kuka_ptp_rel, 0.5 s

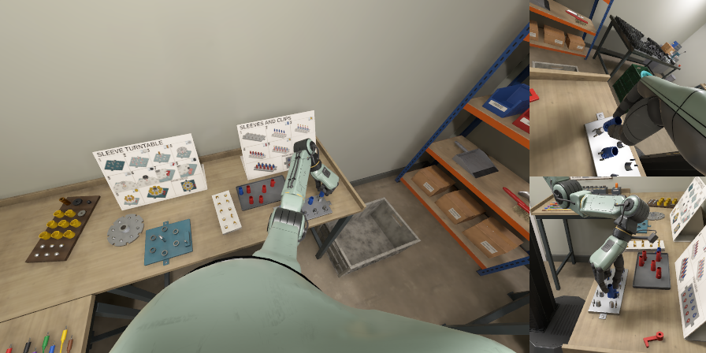R joints 33 38 58 -38 -103 96, 525 -443 102, -2 -1 -100, -72 -69 2, 6, tips 19 38 149, 21 72 150, 8 54 76, -13 51 67. Torso joints 761. Base. Head -17 52. Camera 102 -22 884, 59 -18 -79, -29 -96 0

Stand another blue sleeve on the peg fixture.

PTP_REL {A1 0.11, A2 0.32, A3 -3.15, A4 0.38, A5 2.02, A6 2.15}
GRIP(0.0)
